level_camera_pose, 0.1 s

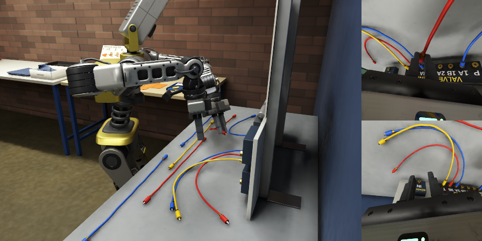R 56 362 796, 14 99 0, 1 0 100, 28. L 166 467 1059, 26 87 -42, 85 0 53, 12. Base. Camera 569, -1 37 93, 100 1 0
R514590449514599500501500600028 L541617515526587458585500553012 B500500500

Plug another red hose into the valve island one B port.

L546616517533587463575500567000
